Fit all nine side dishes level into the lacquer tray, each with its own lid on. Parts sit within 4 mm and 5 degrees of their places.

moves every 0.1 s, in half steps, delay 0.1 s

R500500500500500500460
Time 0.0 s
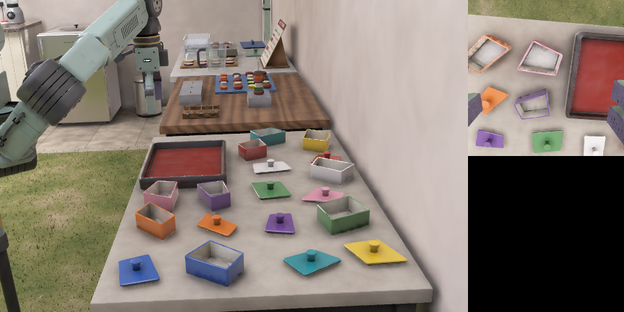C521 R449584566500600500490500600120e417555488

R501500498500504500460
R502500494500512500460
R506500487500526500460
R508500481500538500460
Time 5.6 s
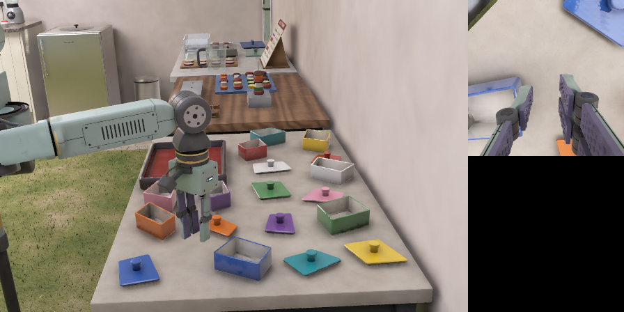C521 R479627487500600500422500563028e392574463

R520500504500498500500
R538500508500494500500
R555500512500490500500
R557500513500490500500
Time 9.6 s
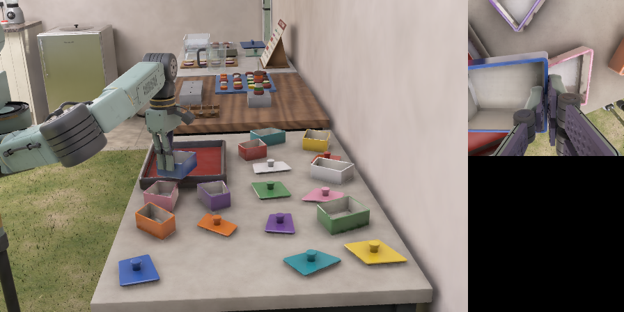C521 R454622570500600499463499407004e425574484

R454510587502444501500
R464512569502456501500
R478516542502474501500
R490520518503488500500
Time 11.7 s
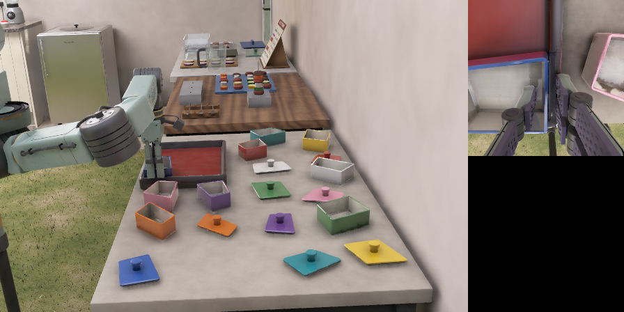C521 R444634588500600500502500400020e439580497

R500488500
R501474498
R501462493500502500500
R500460484500504500508e489488491
R502464463500512500500e477494471
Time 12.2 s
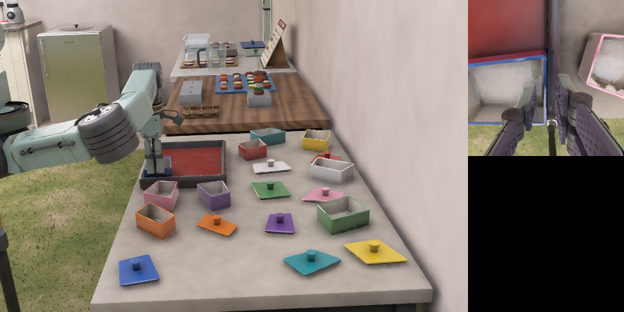C521 R444629587500600500502500400020e438578497

R504472439500522500500
R505482413500530500500
R506488393499536502500
R506494383499540502500
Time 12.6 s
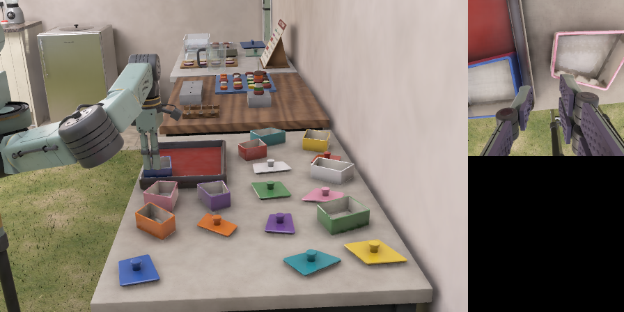C521 R445623575500600500488500401028e430577487

R506496380500540500500e399500419
R506500380500540500500e387488427
R506502380497540500500e389492437
R506504383497538500500
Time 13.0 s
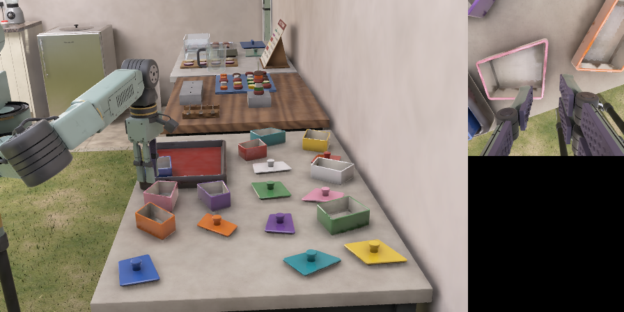C521 R446622551500600501460501408028e409578469

R507506391499536502500
R507510407500532500500
R503514430500524500500e440496484
R504520457497514500500e458486491
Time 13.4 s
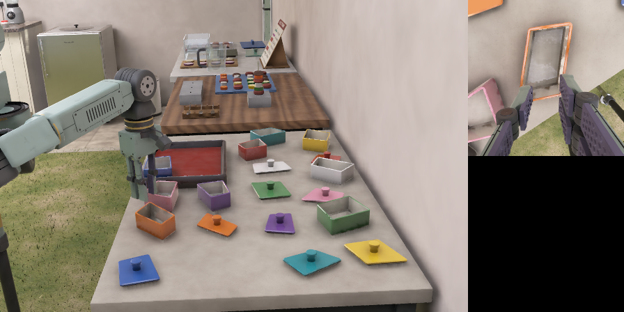C521 R447623528500600501438501422028e390580460

R502520478497508500500e476482498
R501514496e492490501
hold
hold
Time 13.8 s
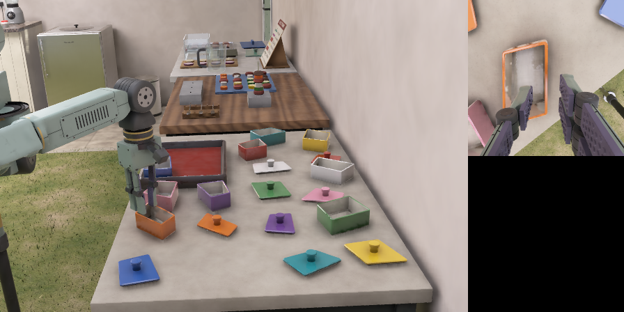C521 R447627522500600500432500426028e383578459

hold
R500512500
R497524500
R497536500
R500542500500500500488
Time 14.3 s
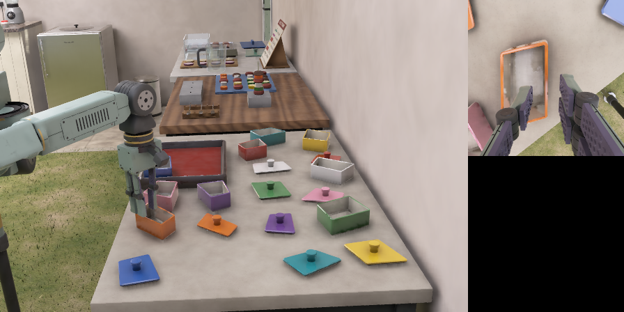C521 R447629522500600500432500426028e383579459

R502538501
R500526500500500500472
R500512500
R500506500
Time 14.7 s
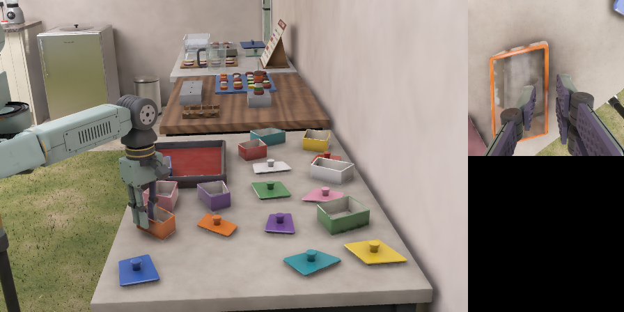C521 R447637522499600500432500426018e384582458

hold
R500502500
hold
hold
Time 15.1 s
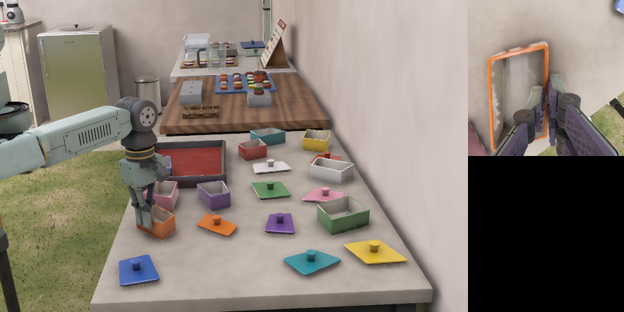C521 R447637522500600500432500426004e384582458

R500488500
R500474503500498500500
R504450511500492500500
R509434523500484500500
